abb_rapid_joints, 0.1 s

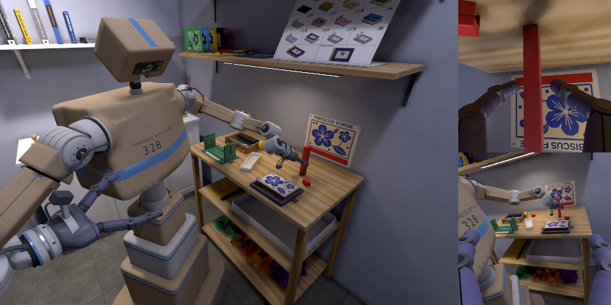R joints -9 57 54 115 -84 60 158, 263 -320 335, 20 98 -7, 95 -21 -24, 126, tips 0 -74 146, 0 74 147. L joints 57 32 -55 75 -52 -85 43, 582 419 86, 54 62 -57, -76 66 0, 36, tips 0 27 146, 0 -26 146. Torso joints 498. Base. Camera 597 -592 634, -33 82 -46, 93 37 -1
T_ROB_R: MoveAbsJ [-8.6,57.4,53.6,115.3,-83.9,59.8,157.5], vmax, fine, tool0;
T_ROB_R: g_MoveTo 126.1;
T_ROB_R: Set_thumb [0.0,-74.4,146.1];
T_ROB_R: Set_index [0.0,73.7,146.7];
T_ROB_L: MoveAbsJ [57.1,31.7,-55.2,75.4,-51.9,-85.0,42.8], vmax, fine, tool0;
T_ROB_L: g_MoveTo 35.9;
T_ROB_L: Set_thumb [0.0,26.8,145.6];
T_ROB_L: Set_index [0.0,-25.7,146.4];
Set_torso [497.6];
Set_base [0.0,0.0,0.0];

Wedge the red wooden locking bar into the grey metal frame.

T_ROB_R: Set_index [0.0,73.6,146.8];
T_ROB_L: MoveAbsJ [57.6,29.6,-54.3,72.4,-51.4,-86.8,42.6], vmax, fine, tool0;
T_ROB_L: Set_thumb [0.0,26.9,145.6];
T_ROB_L: Set_index [0.0,-25.8,146.3];
